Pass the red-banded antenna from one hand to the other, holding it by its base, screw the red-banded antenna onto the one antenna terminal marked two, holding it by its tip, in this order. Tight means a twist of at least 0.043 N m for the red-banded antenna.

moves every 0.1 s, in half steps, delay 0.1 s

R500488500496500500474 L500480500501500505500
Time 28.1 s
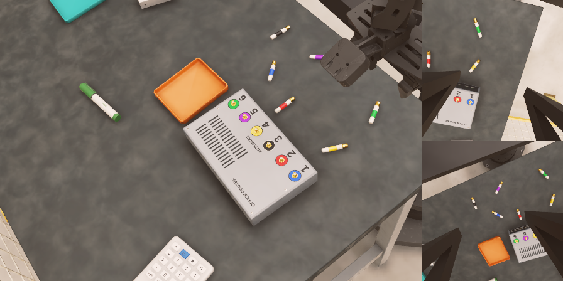C561 R513651422500600501555501417066 L538674361501600500554499416066

R499500495496498502500 L495476497505500507500
R496518486495496504500 L488468493511500513500
R488546472494494506500 L475466488519498520500
R483576458492492509500 L461468480526494527500
R476594445493492512500 L450468474532490532500
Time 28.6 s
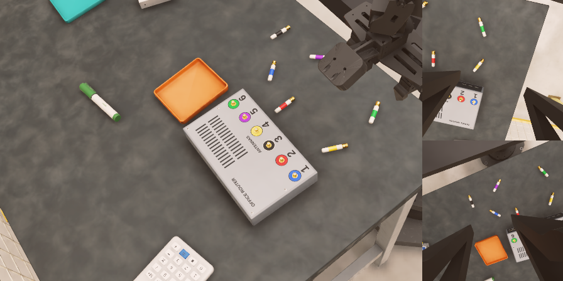C561 R512657419498600499557501418040 L535675360497600506555507417066

R474604441492492514500 L441474473535490536500
R475608439489492515500 L439476474536488537500
R475608439489492515500 L439476477537490535500
R475610439489492515500 L439472477537490535500
R476610438489492515500 L440472475537490535500
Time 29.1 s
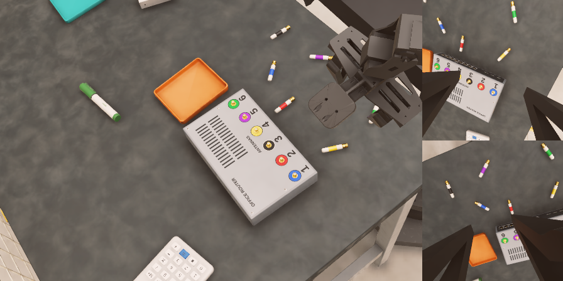C561 R507679407489599494561502421040 L523678355478594527556535425066

R474610437489492515500 L440478475534488533500
R475608435489492515500 L444490477531488527500
R477608436489492515500 L454492483527490522500
R478610437490492513500 L465492489520494518500
R484608447491492511500 L475494495
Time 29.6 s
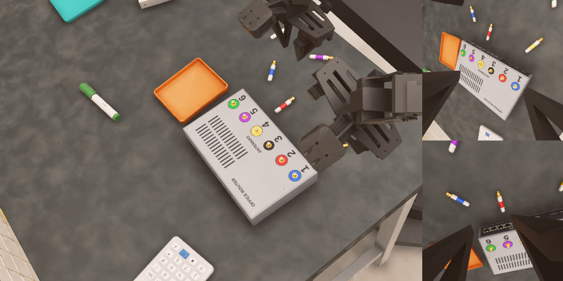C561 R501702395480597488564503423040 L513679351462582542554557438066

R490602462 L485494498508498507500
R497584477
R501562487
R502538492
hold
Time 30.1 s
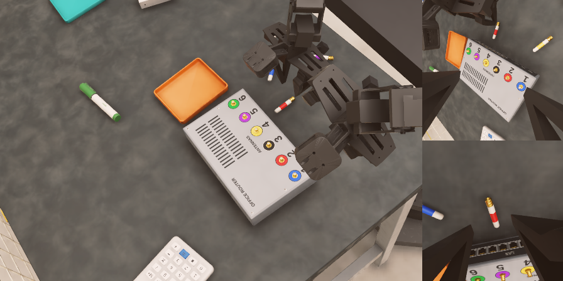C561 R500719391478596486566504425040 L512680351460581544553559440066

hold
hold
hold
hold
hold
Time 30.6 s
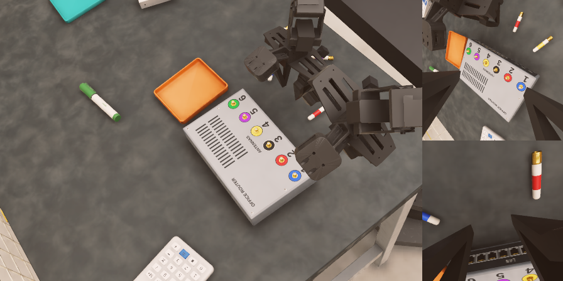C561 R500721391478596485566504425040 L512680351460581544553559440066

R514490487496498502500
R528486479495500501500
R555486469
R575484462
R582486462
R577488466496498502500
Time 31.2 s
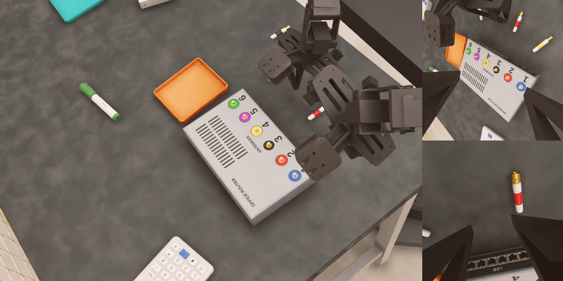C561 R510721387477596485565503424040 L512680351460581544553559440066

R558488471496500502500
R539488476
R520486481
hold
R502484488
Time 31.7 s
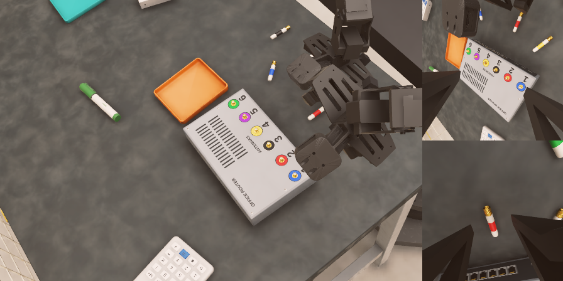C561 R518721385477596485565504424040 L512680351460581544553559440066

hold
R501488489496500500482
R497500494
R492514498498502499500
R489526499
R487532502
